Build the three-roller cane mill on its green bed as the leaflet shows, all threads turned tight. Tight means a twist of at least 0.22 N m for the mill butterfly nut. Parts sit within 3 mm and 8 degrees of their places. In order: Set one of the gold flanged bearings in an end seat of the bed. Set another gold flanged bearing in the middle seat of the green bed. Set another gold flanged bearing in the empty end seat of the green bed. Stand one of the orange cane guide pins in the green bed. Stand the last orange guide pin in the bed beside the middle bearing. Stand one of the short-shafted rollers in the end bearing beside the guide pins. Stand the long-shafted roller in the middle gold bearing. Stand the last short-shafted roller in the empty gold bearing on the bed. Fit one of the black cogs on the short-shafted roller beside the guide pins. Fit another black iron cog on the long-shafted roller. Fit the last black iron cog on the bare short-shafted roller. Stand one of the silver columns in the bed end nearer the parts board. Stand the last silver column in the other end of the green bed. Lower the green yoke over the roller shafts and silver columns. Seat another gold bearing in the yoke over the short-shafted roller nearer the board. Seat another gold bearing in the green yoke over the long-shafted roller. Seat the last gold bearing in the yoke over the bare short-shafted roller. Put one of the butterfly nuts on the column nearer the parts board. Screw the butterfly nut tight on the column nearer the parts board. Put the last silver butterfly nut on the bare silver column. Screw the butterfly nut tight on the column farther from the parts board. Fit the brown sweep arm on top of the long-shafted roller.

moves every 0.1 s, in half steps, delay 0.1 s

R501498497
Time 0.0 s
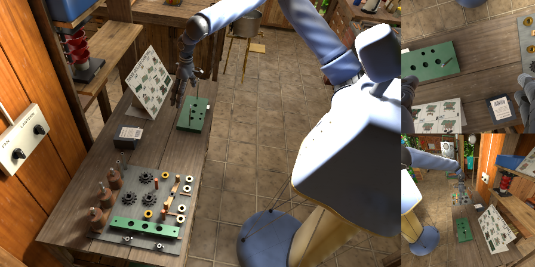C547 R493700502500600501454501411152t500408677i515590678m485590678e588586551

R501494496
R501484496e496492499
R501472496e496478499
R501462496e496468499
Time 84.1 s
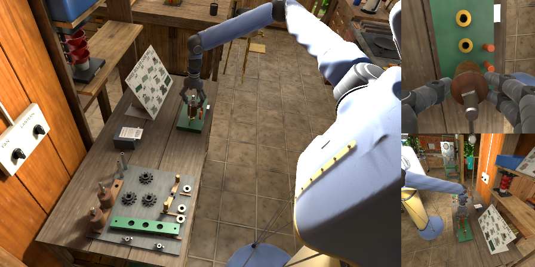C547 R504743536502600498595498470048t500465676i515534678m485536678e600609547

R500502497500500500500
R502502496
R502504496
R500504497
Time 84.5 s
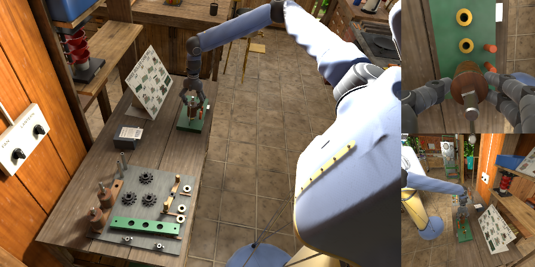C547 R504746536503600498595497470048t500465676i515534678m485536678e599610547

R500504497
R500504497
R503504498
R503504498
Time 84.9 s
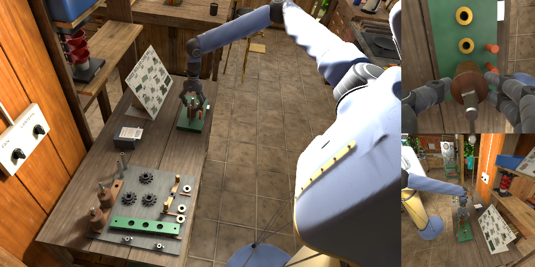C547 R504748536502600498595497470048t500465676i515534678m485536678e598611547

hold
hold
hold
R500496497t500521494i500483496m500482496
Rt500507498i500494499m500494499
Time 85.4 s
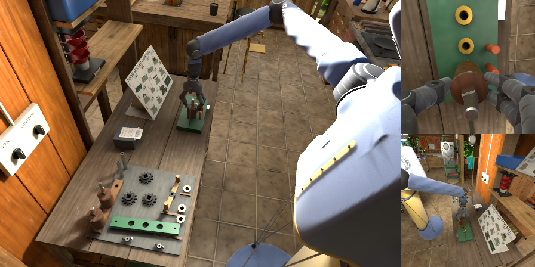C547 R504749536502600498595497470048t500465676i515534678m485536678e598612547

Rt500499500i500501500m500501500
Rt500498500i500502500m500502500
Rt500497500i500503500m500503500
Rt500497500i500504500m500504500
Rt500494500i500506500m500505500
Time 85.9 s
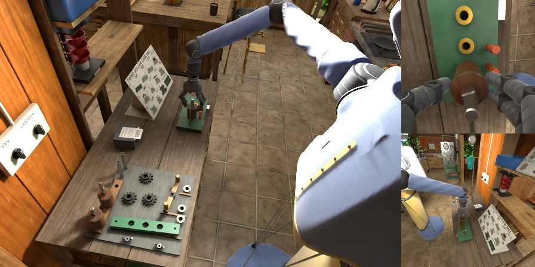C547 R504749536502600498595497470055t500461676i515537678m485539678e598612547

Rm500503500
Rt500497500
hold
R502494496
R502482496
